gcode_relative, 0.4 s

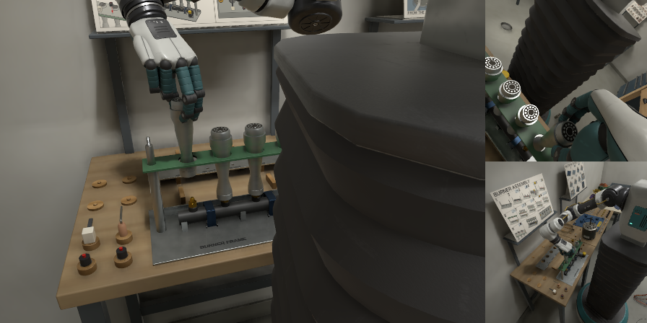R 269 -297 226, 0 0 -100, -56 83 0, 31, tips 16 23 124, 24 69 125, 6 69 125, -10 43 56, -22 42 51. Base. Camera 183 241 393, -1 -90 -44, -100 3 -2

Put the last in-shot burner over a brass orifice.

G91 G1 X0.1 Y0.2 Z-33.7 A0.0 B0.0 C0.0 S16.2
